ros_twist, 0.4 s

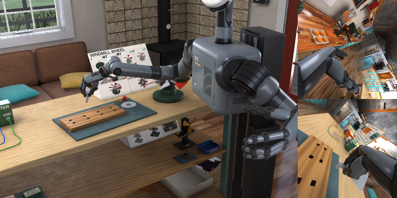R 558 -545 129, 30 -20 -93, 95 9 29, 6, tips 16 35 124, 24 57 125, 6 57 124, -14 42 56. L 236 529 408, 89 -45 -1, -42 -84 34, 96, tips 17 13 122, 29 -106 124, 6 -107 125, -18 -107 121. Base. Camera 623 1163 772, -21 -90 -38, -97 24 -3

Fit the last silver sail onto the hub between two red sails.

right_twist: {linear: {x: -0.173, y: -0.125, z: 0.041}, angular: {x: 0.08, y: -0.10, z: -0.69}}
right_gripper: {position: 0.000}
right_thumb: {thumb_x: 0.000, thumb_y: 0.000, thumb_z: 0.000}
right_index: {index_x: 0.000, index_y: 0.000, index_z: 0.000}
right_middle: {middle_x: 0.000, middle_y: 0.000, middle_z: 0.000}
right_ring: {ring_x: 0.000, ring_y: 0.000, ring_z: 0.000}
left_twist: {linear: {x: 0.000, y: 0.000, z: 0.000}, angular: {x: 0.00, y: 0.00, z: 0.00}}
left_gripper: {position: 0.096}
left_thumb: {thumb_x: 0.000, thumb_y: 0.000, thumb_z: 0.000}
left_index: {index_x: 0.000, index_y: 0.000, index_z: 0.000}
left_middle: {middle_x: 0.000, middle_y: 0.000, middle_z: 0.000}
left_ring: {ring_x: 0.000, ring_y: 0.000, ring_z: 0.000}
cmd_vel: {linear: {x: 0.000, y: 0.000}, angular: {z: 0.000}}
